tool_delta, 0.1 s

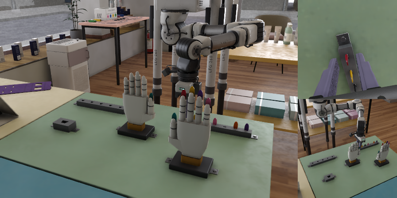R 126 412 877, 0 100 1, 41 -1 91, 29. Base. Camera 459, 0 38 92, 100 1 0

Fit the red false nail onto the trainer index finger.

R500500500500500500471 B500500500
